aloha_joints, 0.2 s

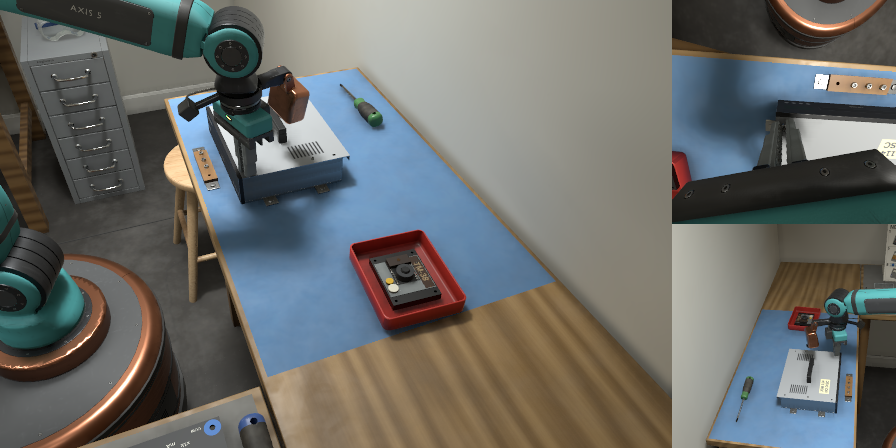R joints 29 -10 117 0 73 -37, 479 -230 71, 0 0 -100, -14 99 0, 8. Camera 195 -957 633, 40 62 -67, 85 -52 3
[0.505, -0.181, 2.048, 0.004, 1.273, -0.642, 0.07]

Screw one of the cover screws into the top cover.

[0.505, -0.182, 2.049, 0.004, 1.272, -0.014, 0.00]
